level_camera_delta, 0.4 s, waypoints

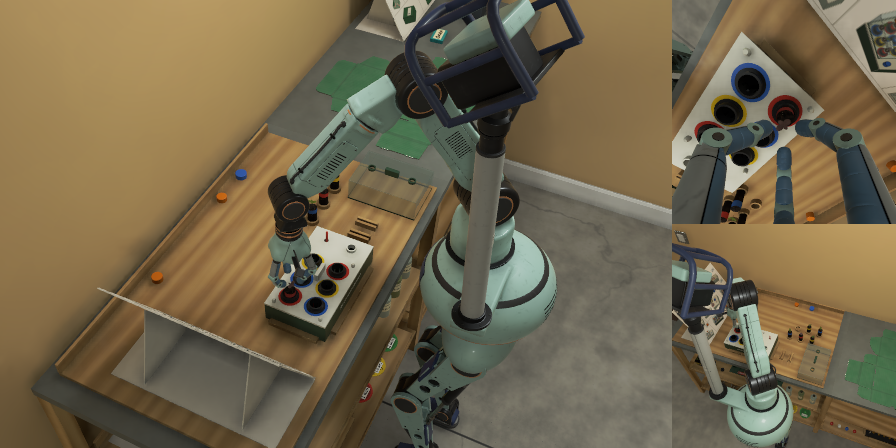R -81 1312 1083, -1 100 0, -97 -1 24, 30, tips 0 -23 146, 20 12 147, -20 12 146. Base. Camera 2313, 1 72 69, 100 -2 0

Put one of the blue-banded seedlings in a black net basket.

R521496646500500500504t500497500i502501500m497502500 B500500500
